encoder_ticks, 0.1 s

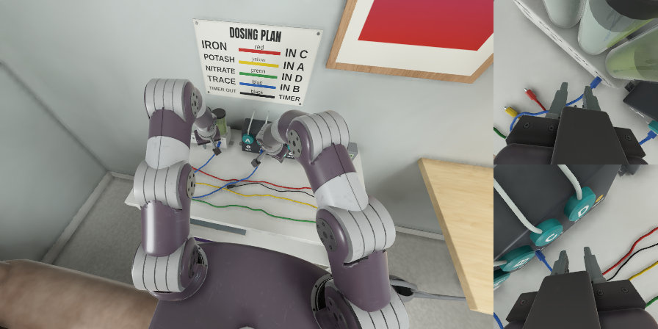R joints -29 45 12 85 -43 32 94, 550 -9 87, 38 -20 -90, -49 -87 -1, 32. L joints 9 47 1 98 -29 16 48, 565 298 81, 31 18 -93, 50 -87 0, 32. Torso joints 726. Base. Camera 16 16 753, 57 12 -81, 20 -98 0
1716,2562,2179,3010,1554,2409,3123,32,2149,2587,2058,3162,1722,2229,2589,32,726,0,0,2048

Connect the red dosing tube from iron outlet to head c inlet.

1737,2527,2203,3041,1543,2429,3212,32,2150,2561,2092,3166,1616,2252,2786,32,726,0,0,2048
